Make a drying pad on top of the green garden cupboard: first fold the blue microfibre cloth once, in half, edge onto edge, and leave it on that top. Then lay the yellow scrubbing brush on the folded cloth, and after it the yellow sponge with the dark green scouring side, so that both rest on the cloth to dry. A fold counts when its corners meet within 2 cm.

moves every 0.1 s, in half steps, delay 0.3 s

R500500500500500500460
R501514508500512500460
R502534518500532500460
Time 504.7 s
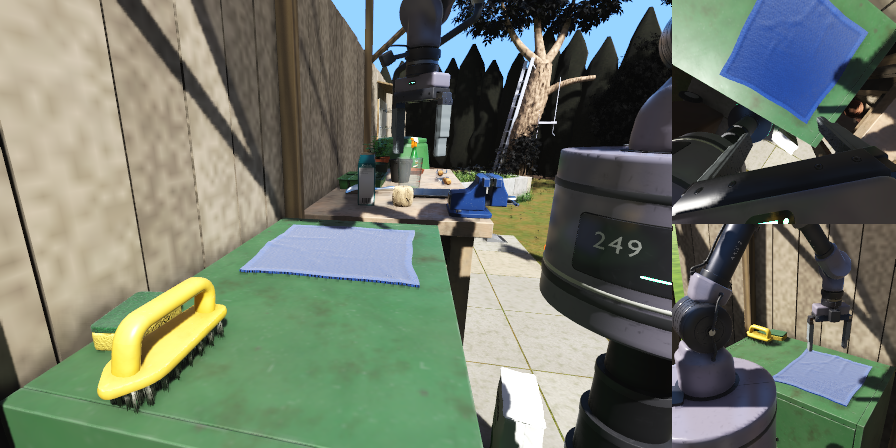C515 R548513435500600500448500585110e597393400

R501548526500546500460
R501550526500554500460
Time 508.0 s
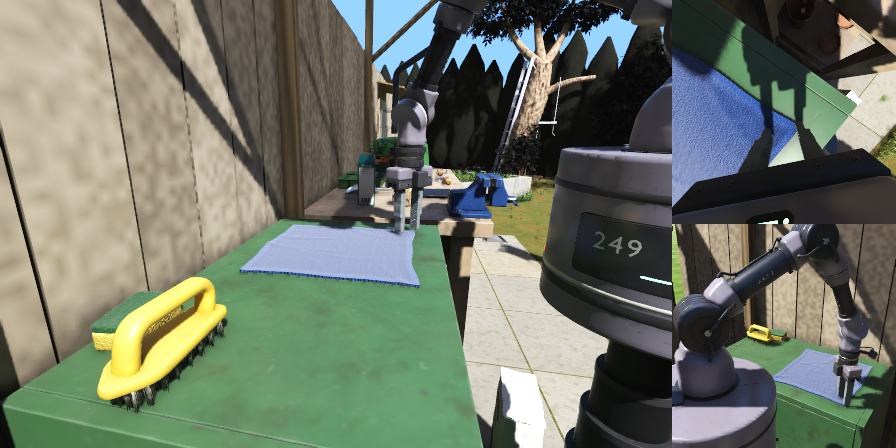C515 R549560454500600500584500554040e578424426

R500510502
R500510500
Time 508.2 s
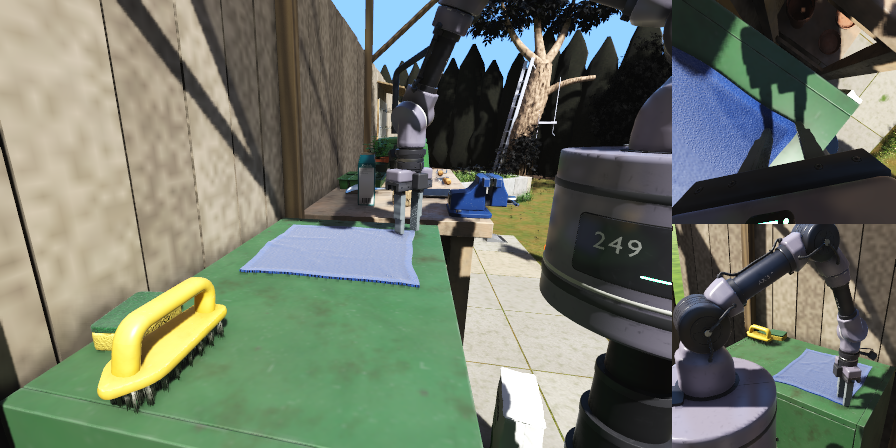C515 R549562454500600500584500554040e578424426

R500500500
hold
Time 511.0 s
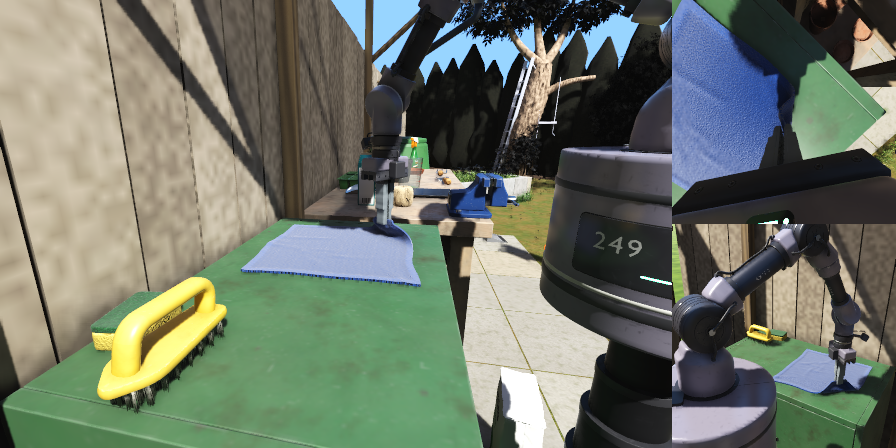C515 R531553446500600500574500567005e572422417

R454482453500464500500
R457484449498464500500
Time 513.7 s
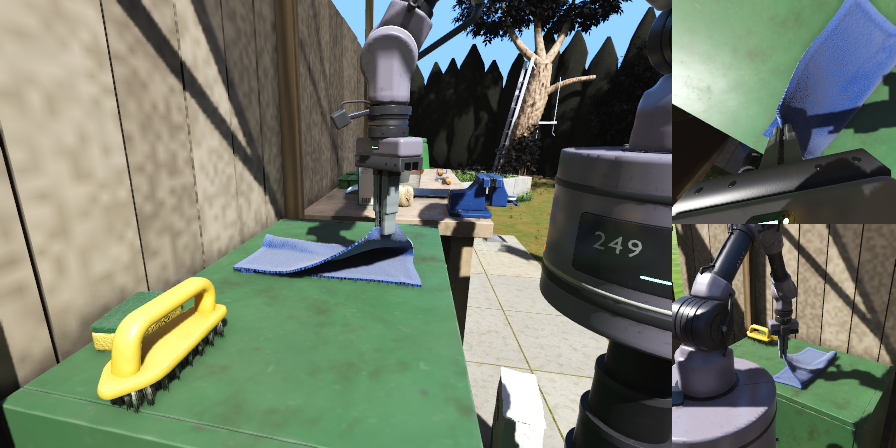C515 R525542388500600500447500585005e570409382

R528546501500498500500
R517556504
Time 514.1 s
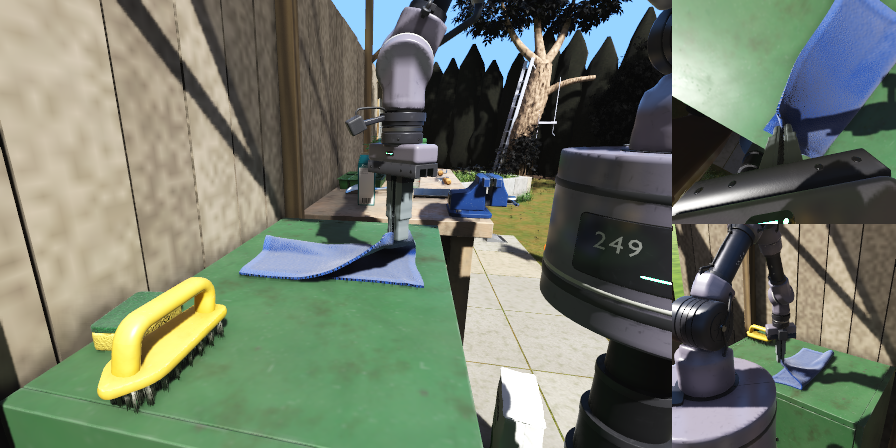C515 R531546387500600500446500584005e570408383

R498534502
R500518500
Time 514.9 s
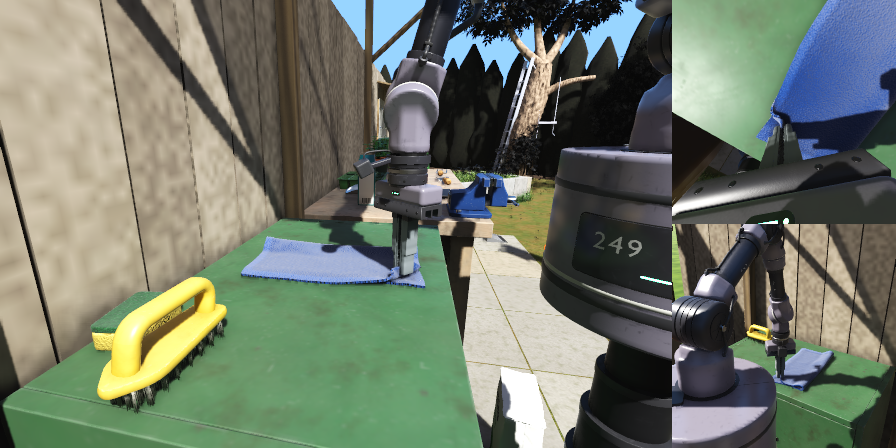C515 R533560388500600500446500584005e563418384

hold
hold
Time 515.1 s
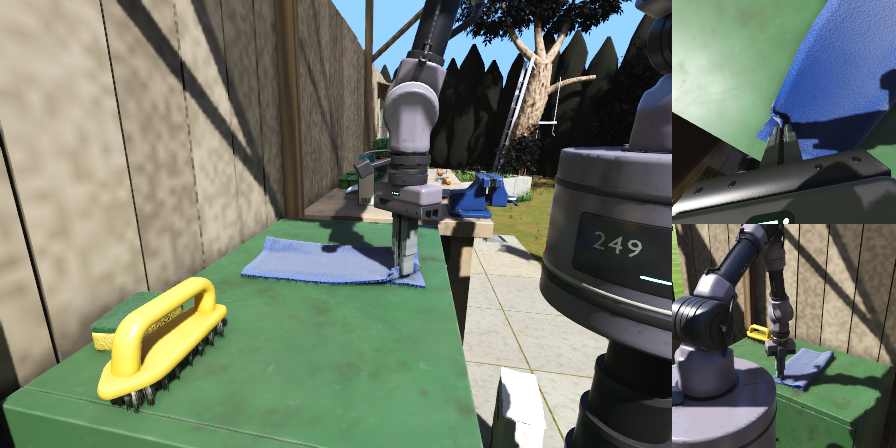C515 R533560388500600500445500584005e563418384

hold
R500496500
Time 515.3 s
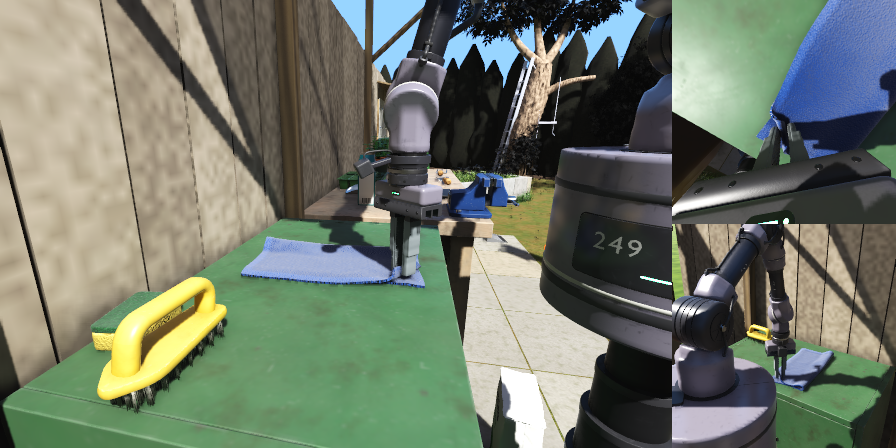C515 R533560388500600500445500584026e563418384

R500476500
R500456500
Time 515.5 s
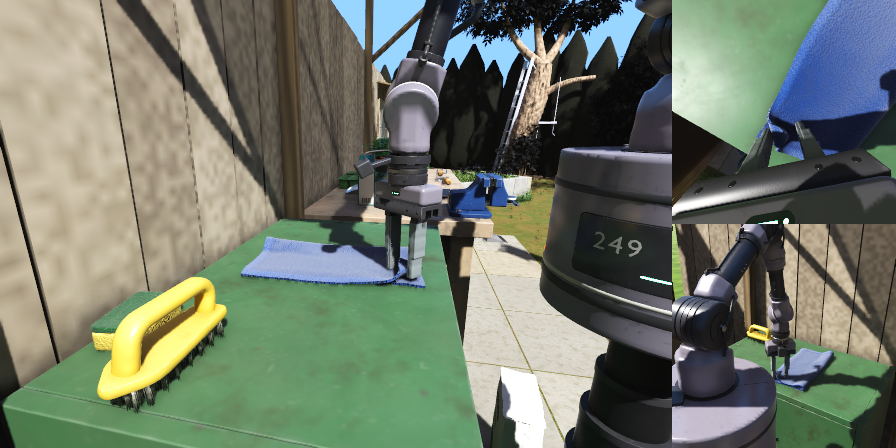C515 R533560388500600500445500584041e563418384

R502446500502500498500
R502452500
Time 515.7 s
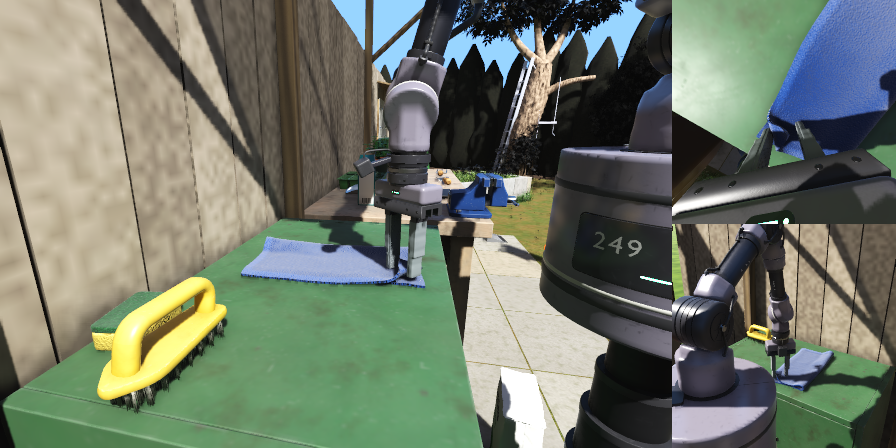C515 R533559388500600500445500584041e563417384

R503488496
R505526489502500498500
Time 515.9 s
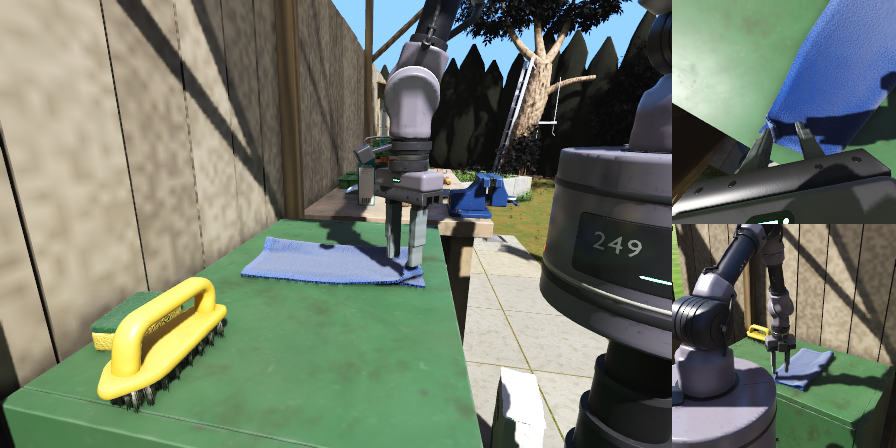C515 R533553388500600500445500584041e566414384

R506542487
R506542487500500498500
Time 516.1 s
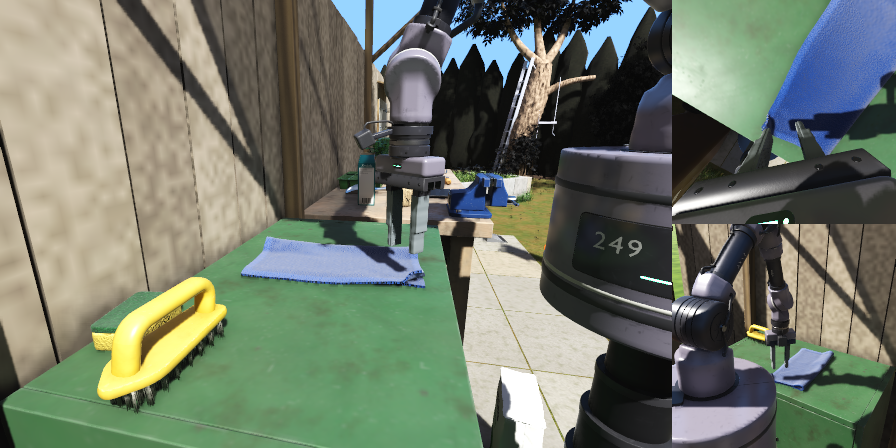C515 R534549388501600501445500583041e569410383

R509536489500500498500
R509528489
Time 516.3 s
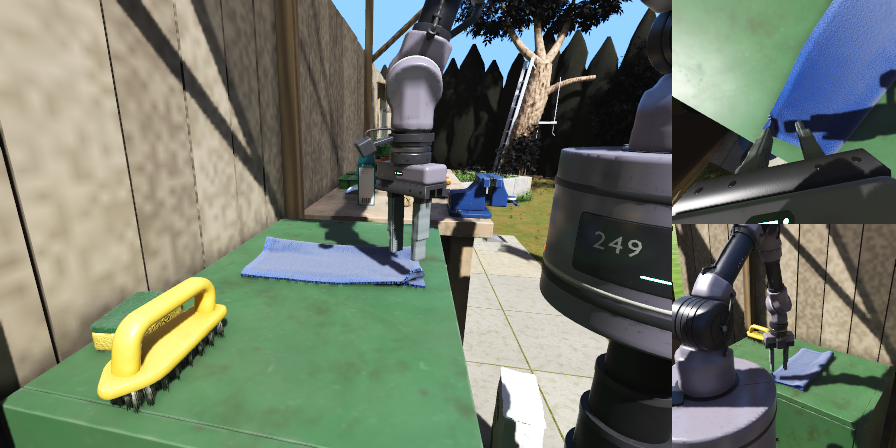C515 R534553387502600502445500584041e567412382

R507522491
R503516496500500500492
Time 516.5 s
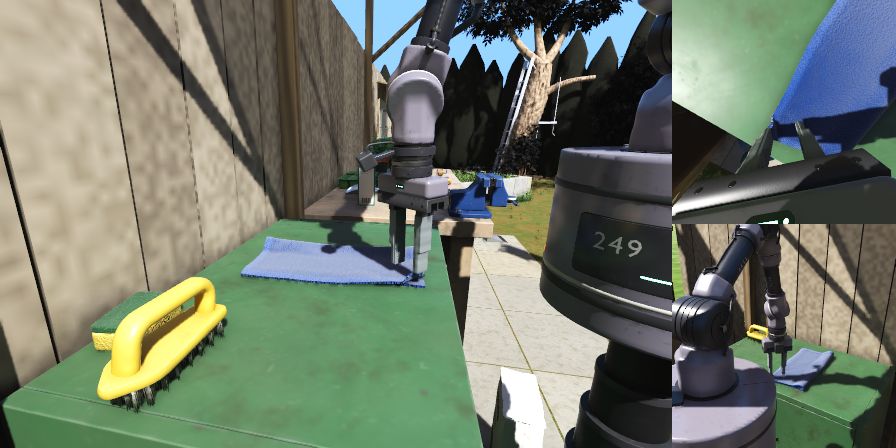C515 R535558386502600501445500584041e564415382

R500510500
R498506504500500500490
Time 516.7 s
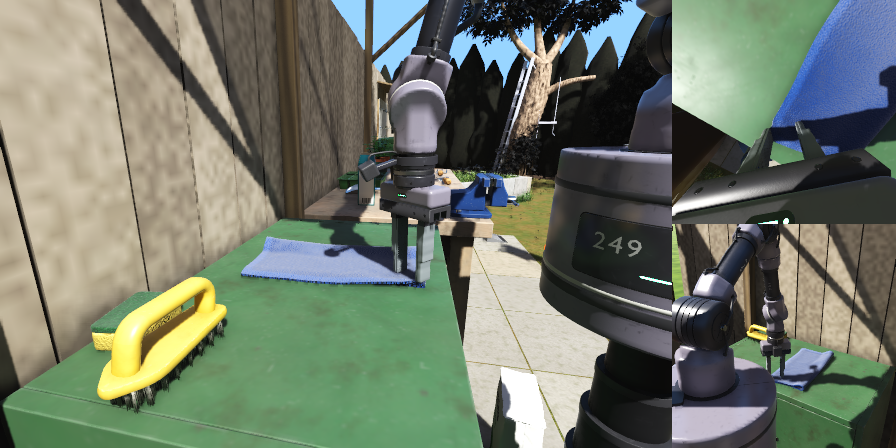C515 R536561384503600502445500583041e563417381

R495506507500500500490
R495506509
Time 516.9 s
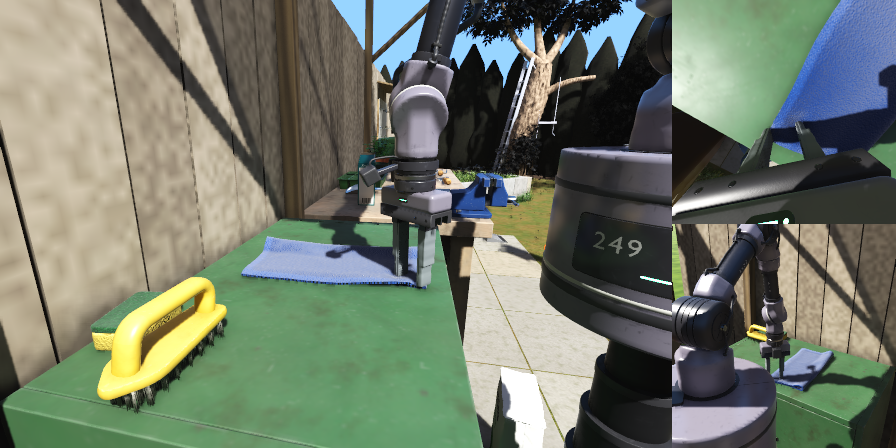C515 R536562384503600502445500583041e562419381

R497504506500500500497
hold
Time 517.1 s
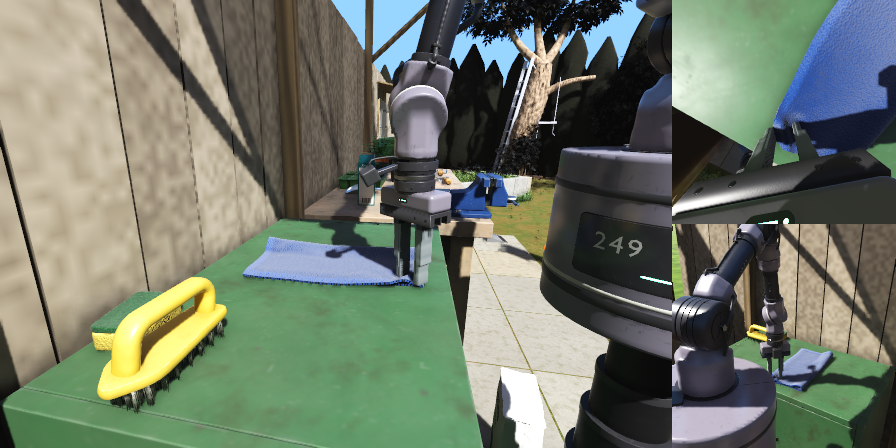C515 R536562385502600502445500583025e562419381

hold
R496478498
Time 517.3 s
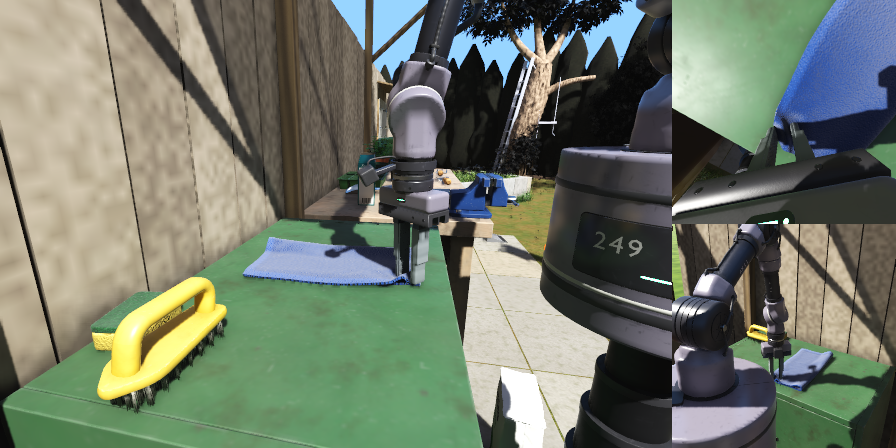C515 R536562385502600502445500583022e561419381

R489450493498498500540
R461446475497490504540
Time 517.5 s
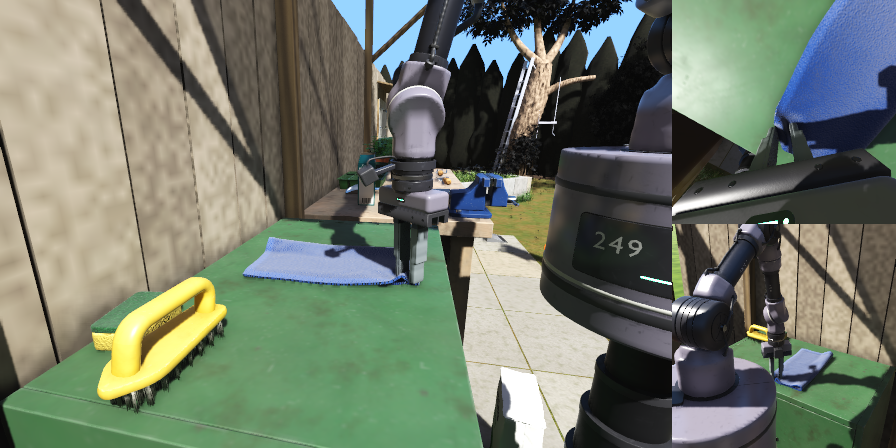C515 R536562385502600502445500583022e561419382

R428456456495482509540
R409466445493476511540
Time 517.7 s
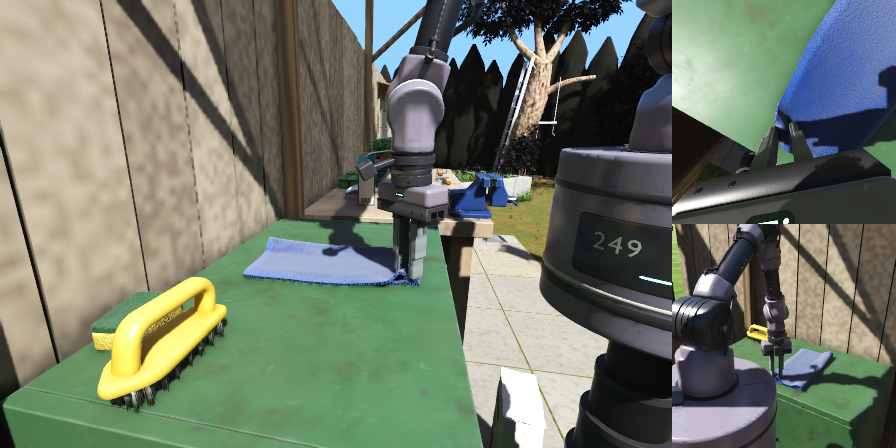C515 R535558385502600502445500583022e563417381

R406472441492474513525
R406474441492472515500
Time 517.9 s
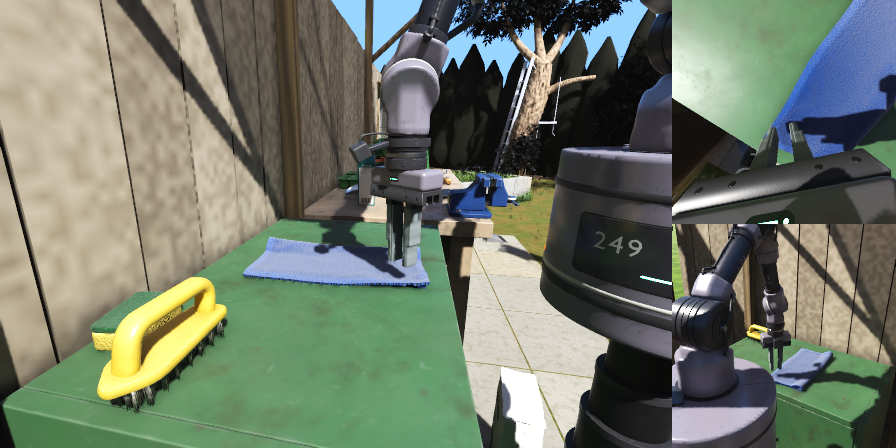C515 R529552381500600500441499580030e565414380

R406476441490470517500
R404480439490470517500
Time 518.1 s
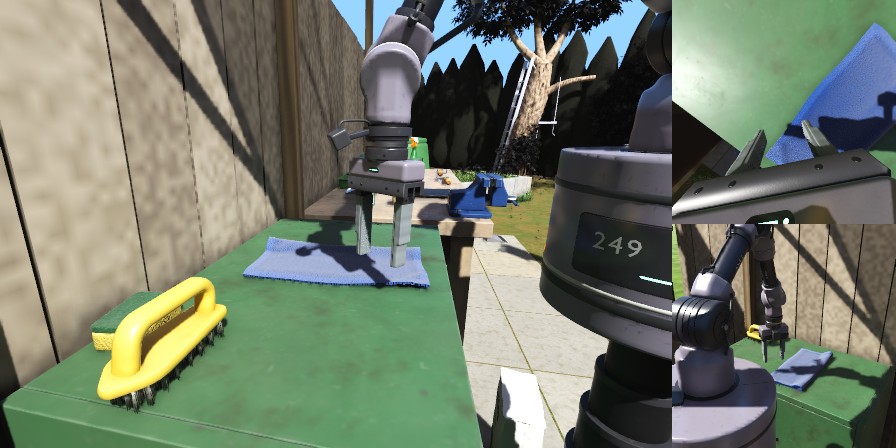C515 R519549375496600498433499574062e565413377

R404482439490470517500
R404482439490470517500
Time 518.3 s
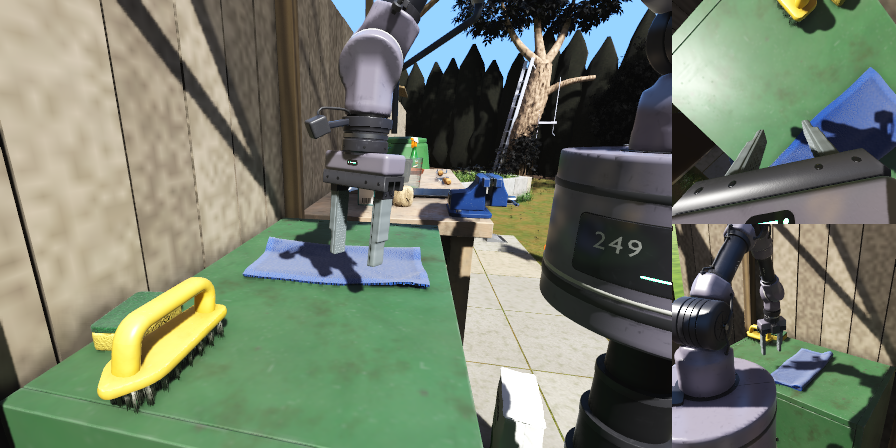C515 R509546368491599494425497567064e564415374

R404482439490470517500
R404484439490472517500
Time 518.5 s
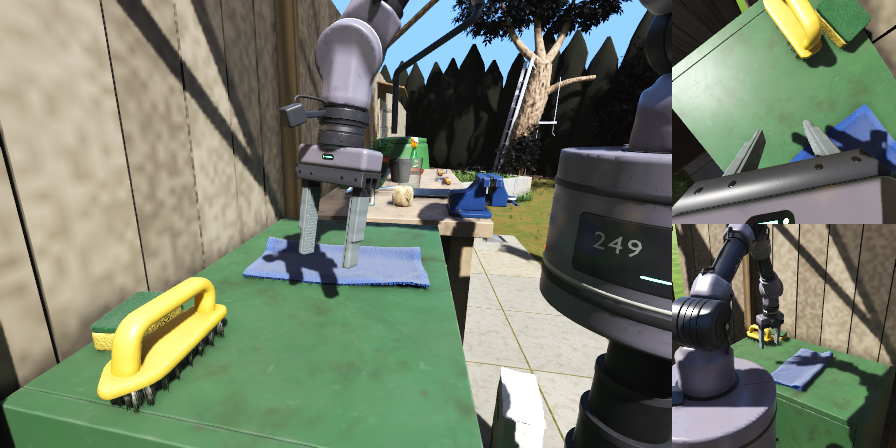C515 R498544362486598490418495558066e562417372

R404488439490474515500
R410492442492478513500
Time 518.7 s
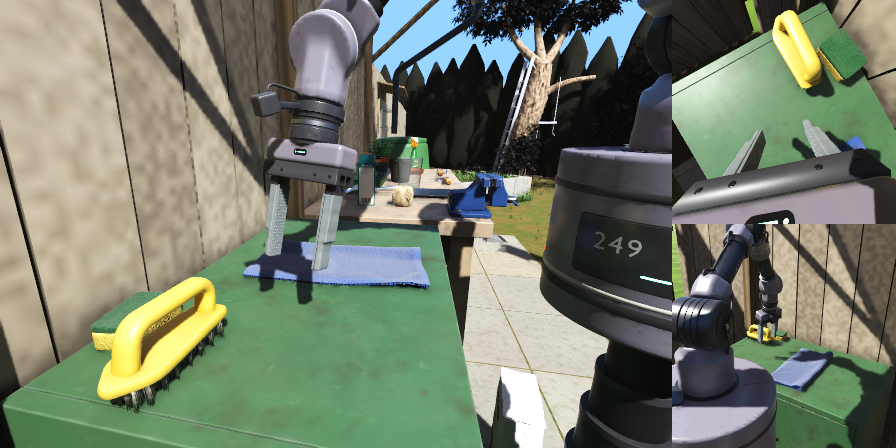C515 R488542355482597484413492548066e560421370

R422496451492482513500
R439500461493488511500
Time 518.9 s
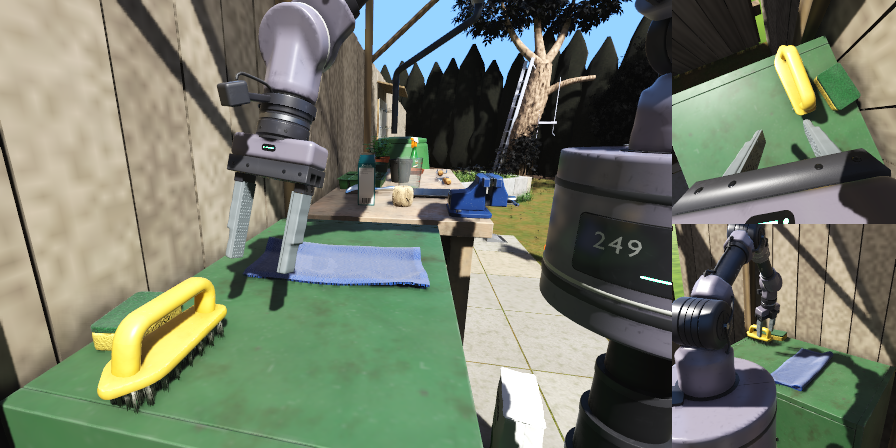C515 R477540348479596479409489539066e557426368

R458506473497494506500
R478506485
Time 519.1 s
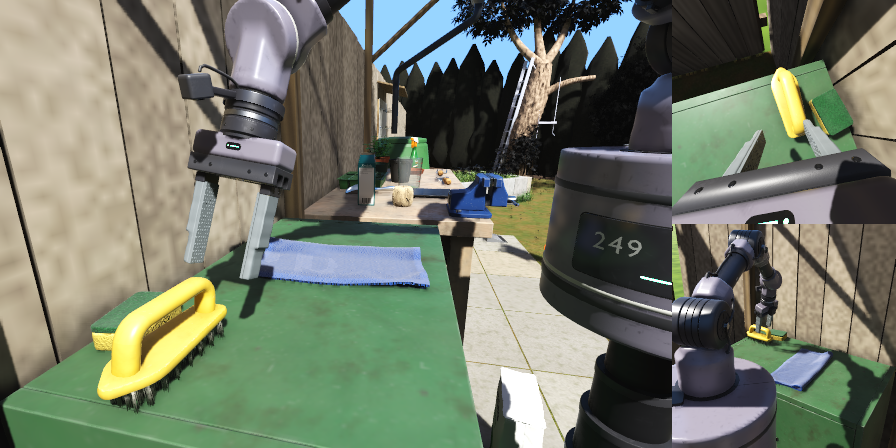C515 R468539342478594475406486532066e553434367

R491502495
hold
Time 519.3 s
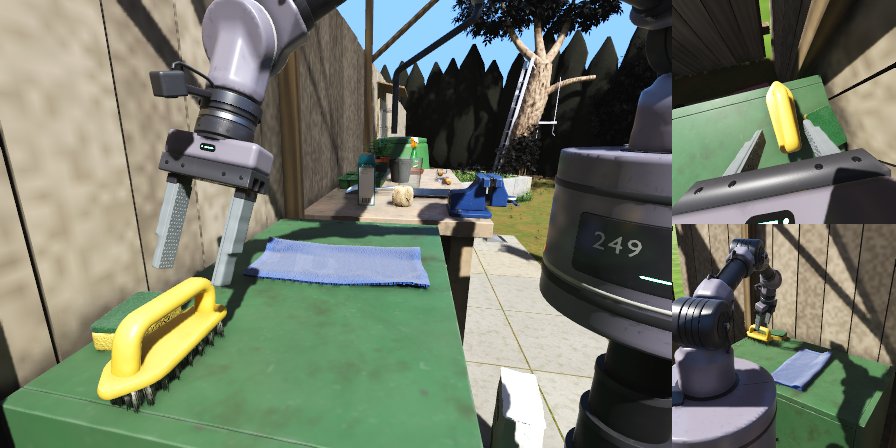C515 R463539339476593473405484529066e551441365

hold
hold
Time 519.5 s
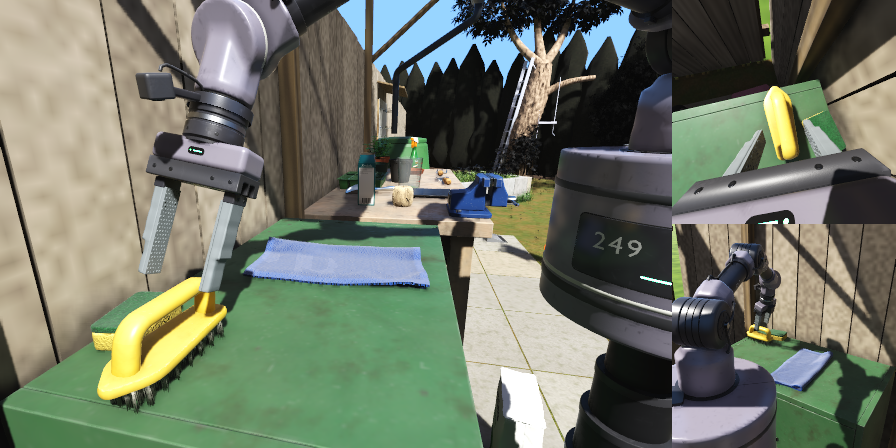C515 R461540336476593472405484528066e550444365

hold
R491514493
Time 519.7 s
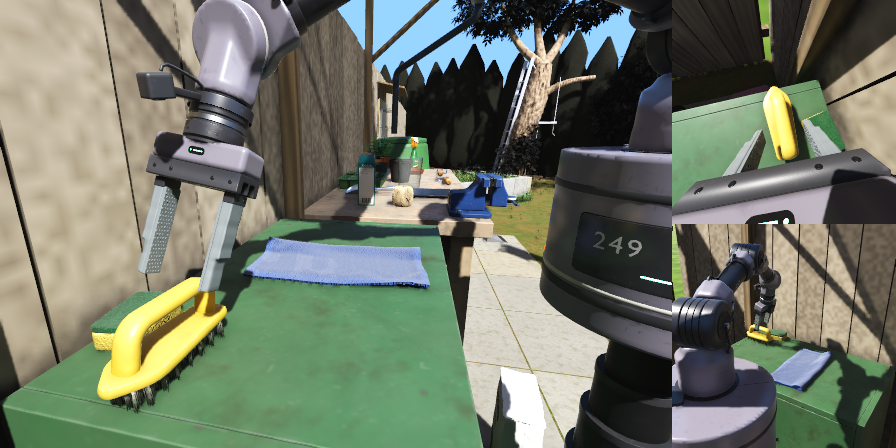C515 R461540337475593472405483528066e550444365

R484530486
R484538484
R486538486
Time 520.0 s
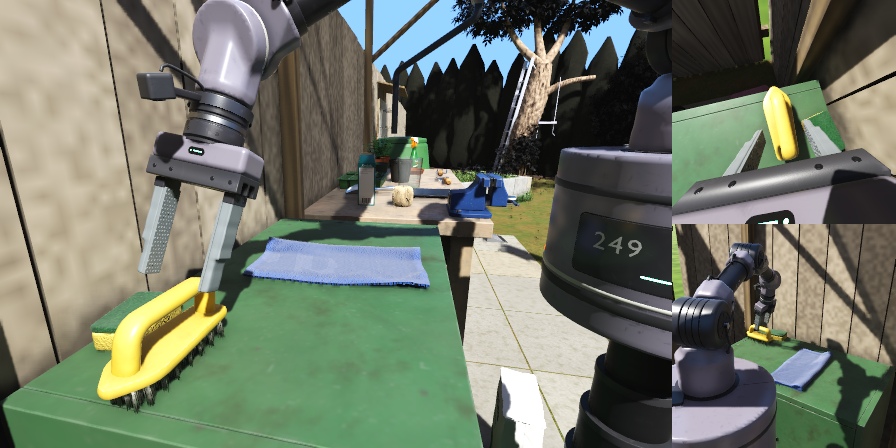C515 R461540337475593472405483528066e550444365

R491534489498502502500
R493526491
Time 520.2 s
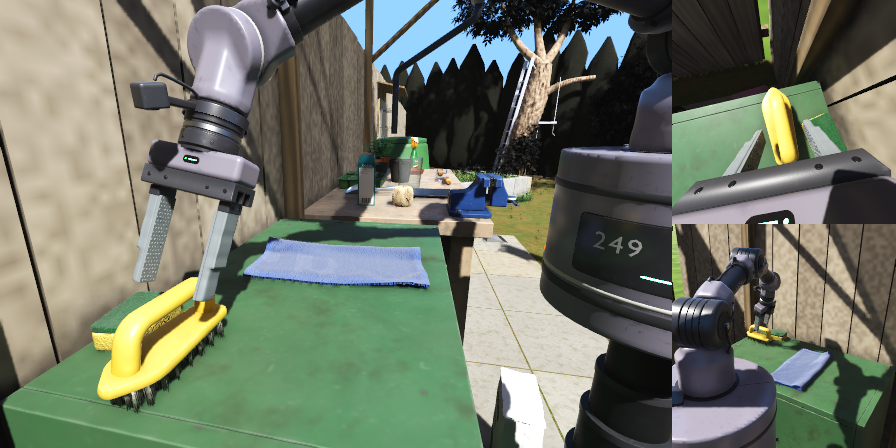C515 R459543335475593472405483528066e548449364

R495512495
hold
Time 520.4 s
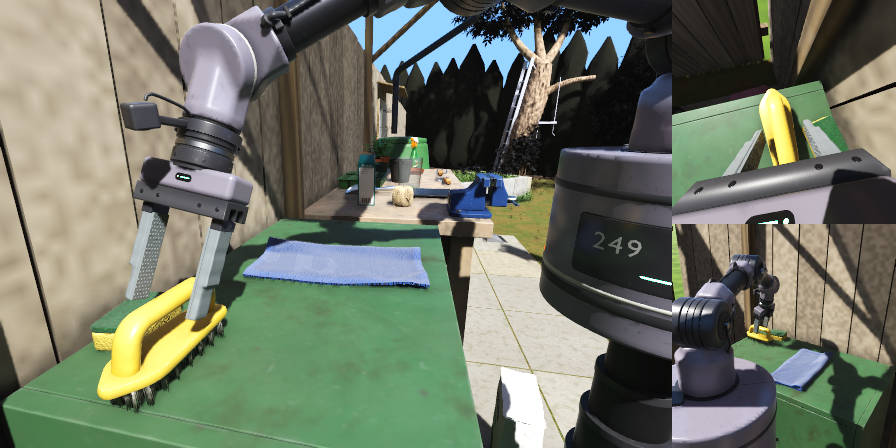C515 R457548333476593472405484528066e548455363

R498500500
hold
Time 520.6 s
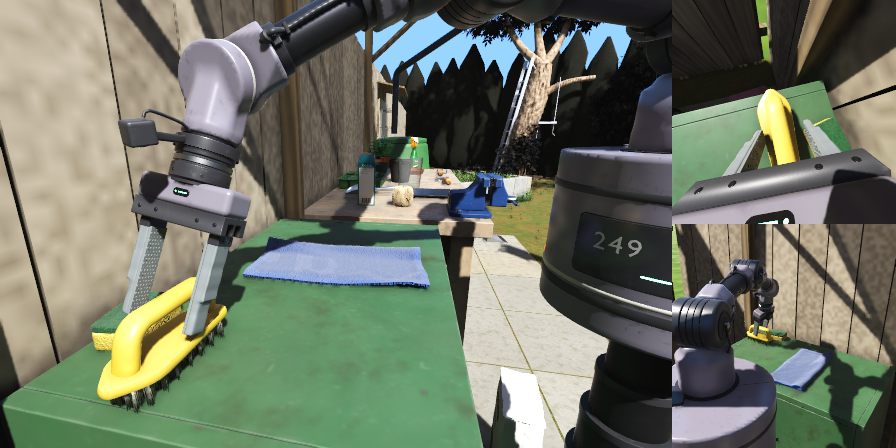C515 R457551332475593472406483529066e547458362

hold
R500500500500500500460
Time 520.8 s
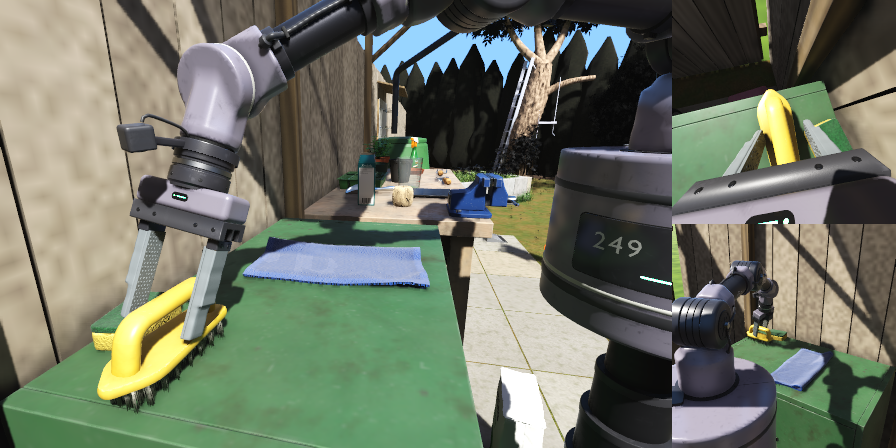C515 R457551332475592472406483529066e547458362

R500500500500500500460
R500500500500500500460
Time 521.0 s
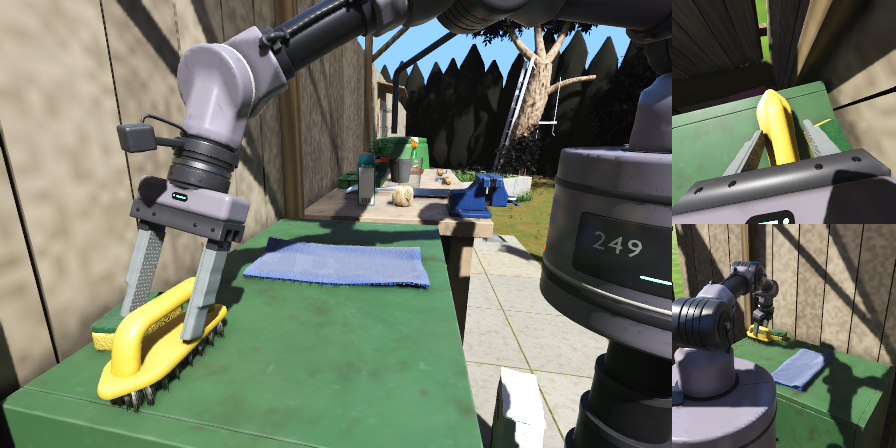C515 R456551332475592472406483529066e547459362

hold
R500498500500500500460
R500500500500500500464
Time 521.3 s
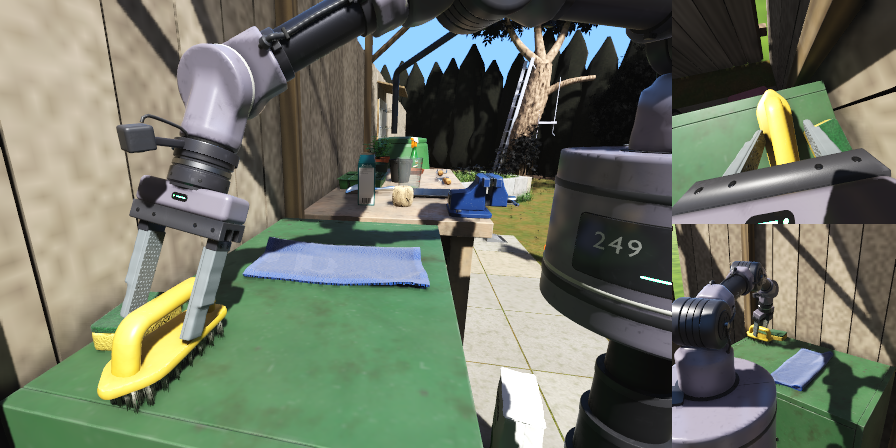C515 R456551332474592472406483529066e547459362

R500500500
hold
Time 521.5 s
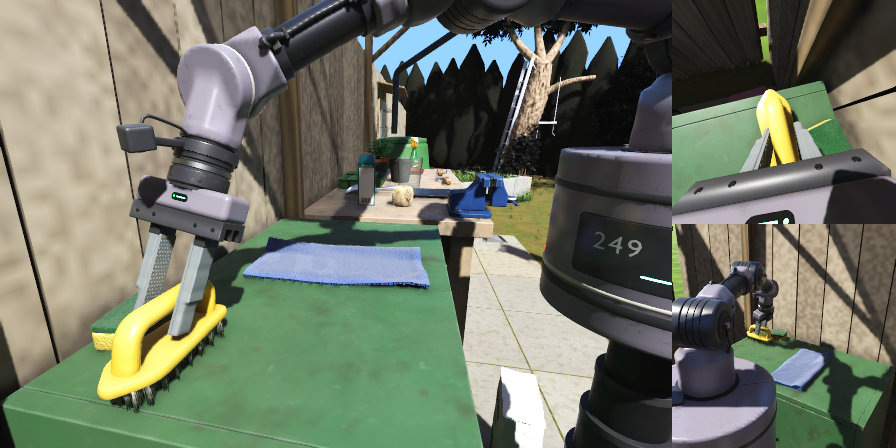C515 R456551332474592472406483529036e547459362

R500494500
R500472504500504500500
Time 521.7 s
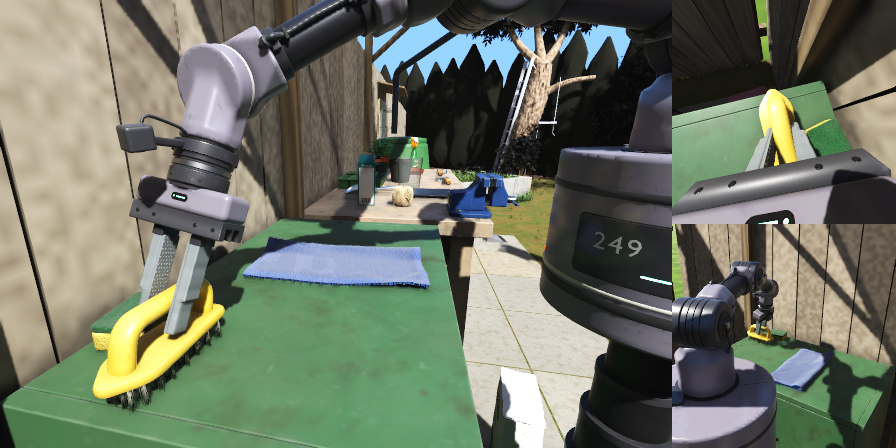C515 R456551332475592472406483529027e547459362

R503448512500510500500
R519438536500524500500
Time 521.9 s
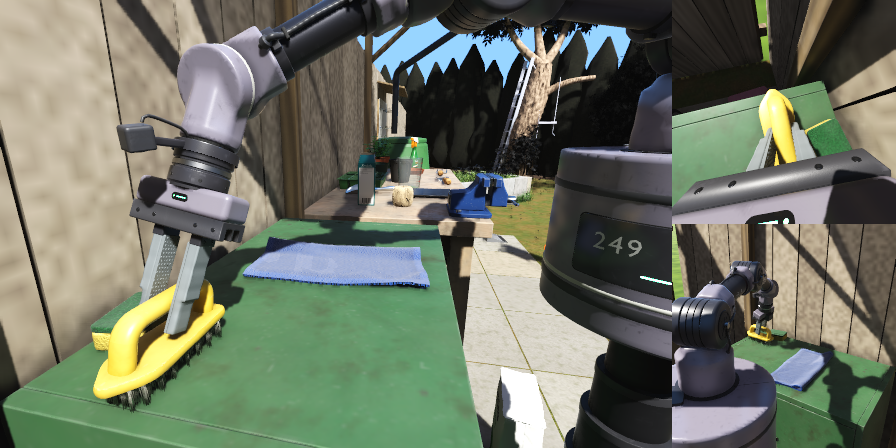C515 R456551332475592472406483529026e547459362

R532440563500538500500
R540454584502548498500
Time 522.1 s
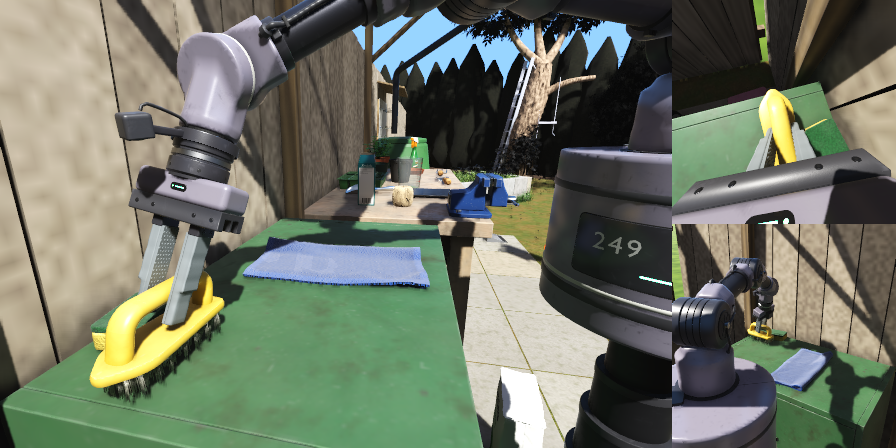C515 R456547333474592472407483531026e547456362

R544468593502552498500
R544480595502554498500
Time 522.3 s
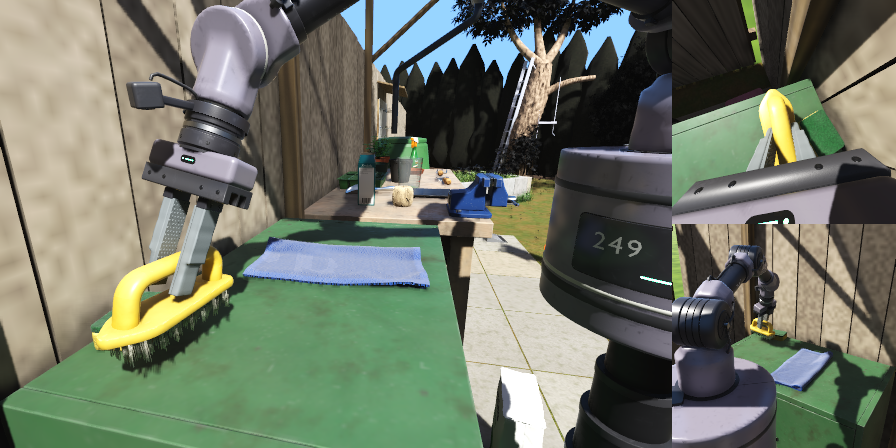C515 R459540338470592475411482542026e549446364

R546486595502556498500
R546492595500556498500
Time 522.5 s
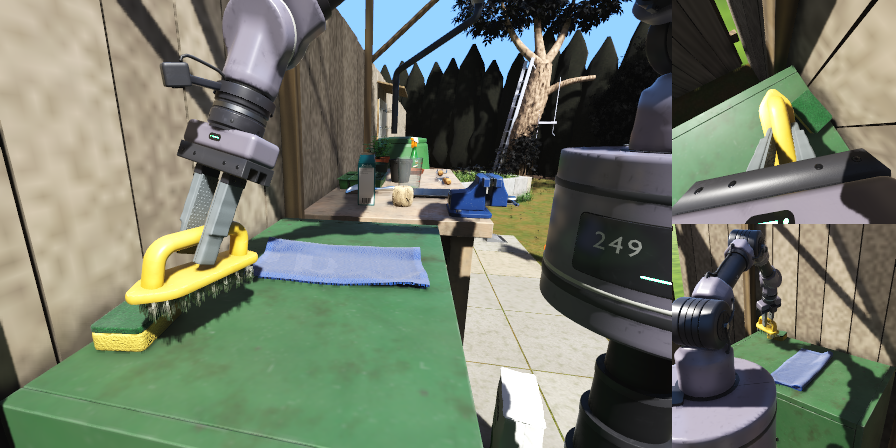C515 R463536348466592481421482558026e553434366

R546496595500556498500
R546502595502558498500
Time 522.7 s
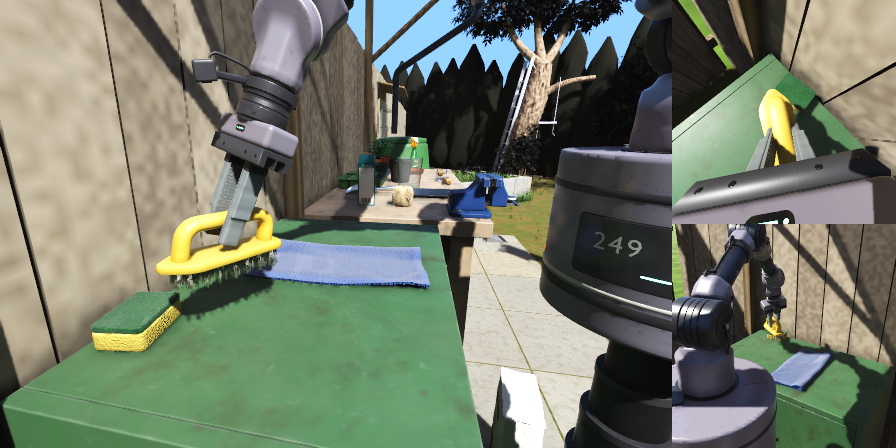C515 R467534356463592487431482570026e557426369

R546506597502558498500
R548512599502554498500
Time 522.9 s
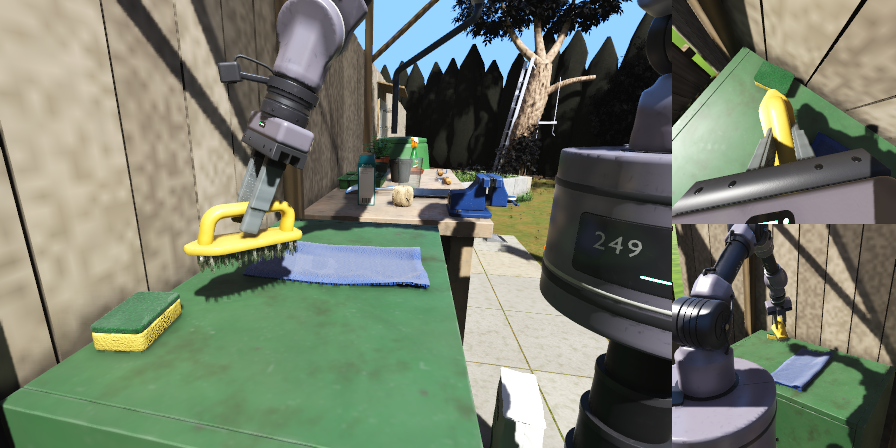C515 R473533369461592496452483586026e560420372

R548520597502552500500
R543528585502546500500
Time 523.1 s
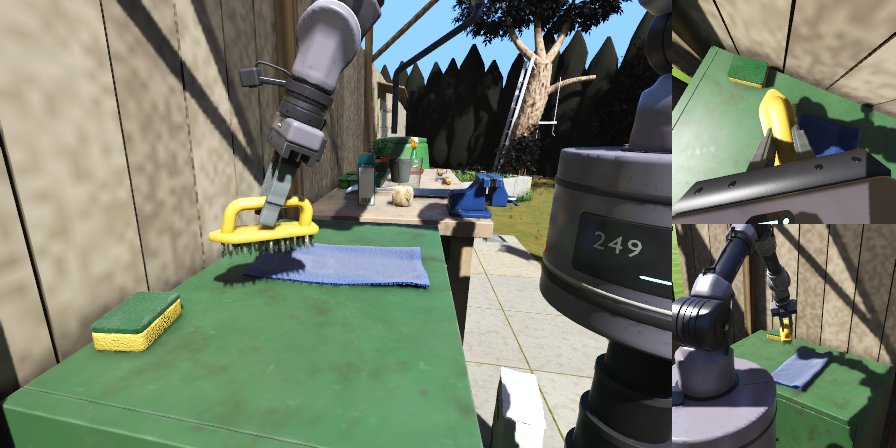C515 R478533379462592505472483594026e563417375

R535532570502536498500
R524536549502524498500
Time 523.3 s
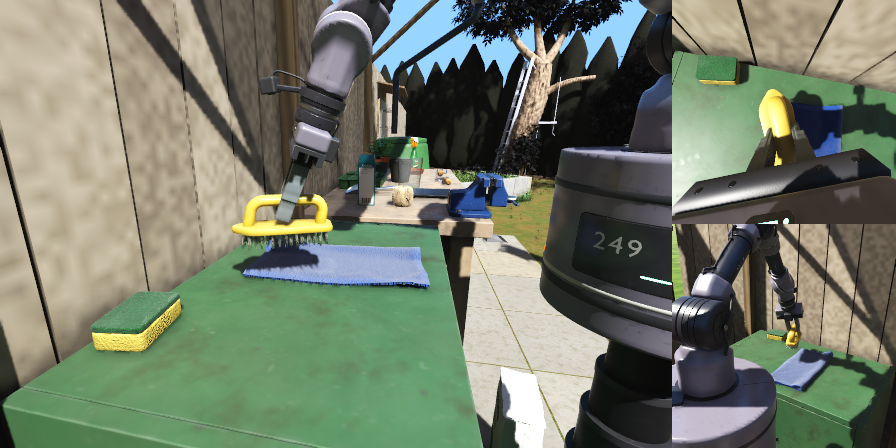C515 R483535390464592512491483598026e564415378

R514536531502514500500
R506522513
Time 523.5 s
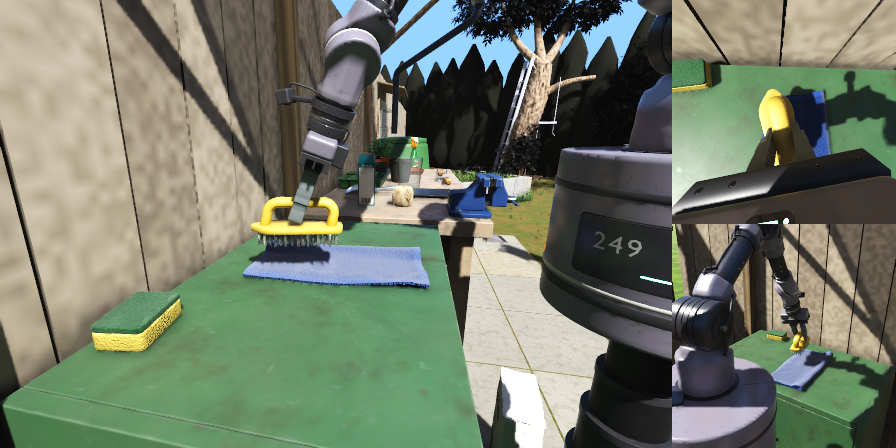C515 R487537397465592517504483599026e564415381

hold
hold
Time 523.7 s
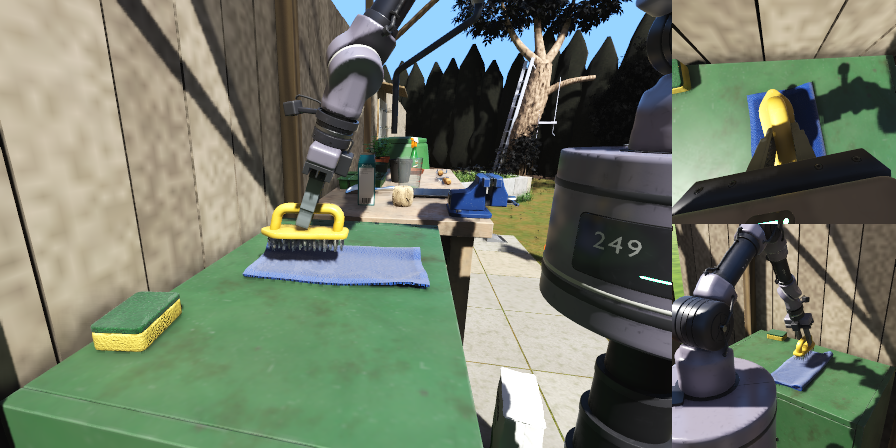C515 R490542404468592521514483598026e563417383

R500512500
R500524500498500500500
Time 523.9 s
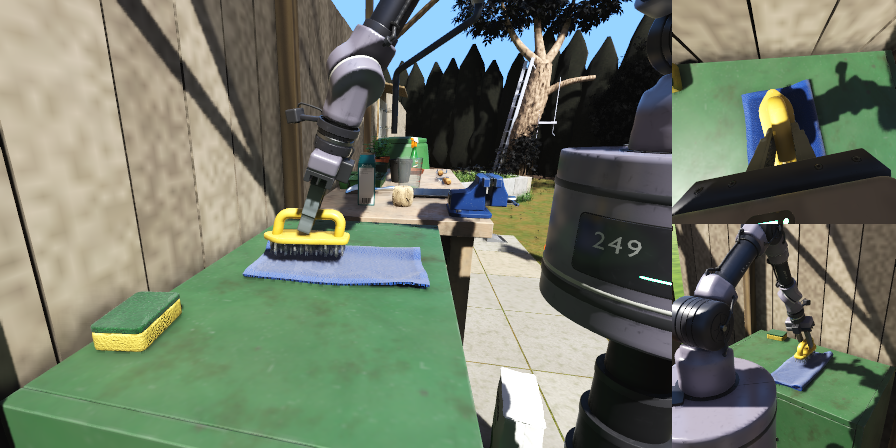C515 R490544404468592522516483597026e562419384

R500524500
R500518500500500500531
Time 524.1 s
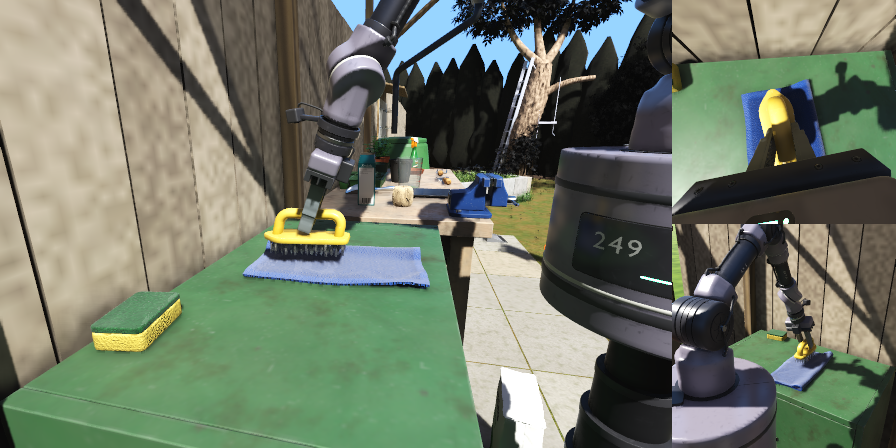C515 R490544405468592522516483597026e562419384

hold
hold
